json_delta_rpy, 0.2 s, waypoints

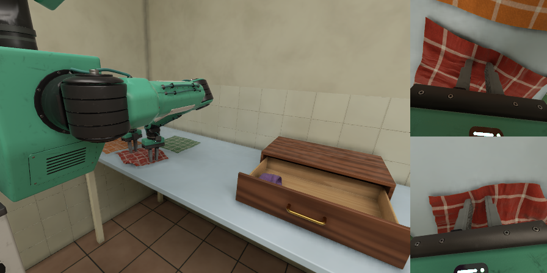R 550 94 13, -2 1 -100, -95 32 2, 22. L 574 282 13, 2 -1 -100, 100 -9 2, 23. Base. Camera -153 -611 462, 83 46 -31, 50 -87 4

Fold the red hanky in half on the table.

{"right": {"position": {"x": -3.2, "y": 0.9, "z": -9.7}, "rotation": {"roll": -1.2, "pitch": -2.9, "yaw": 4.0}, "grip": 0.11}, "left": {"position": {"x": 5.4, "y": 1.8, "z": -11.0}, "rotation": {"roll": 0.4, "pitch": 3.2, "yaw": 3.5}, "grip": 0.12}, "base": {"forward": 0.2, "left": 0.1, "turn_left": 0.0}}
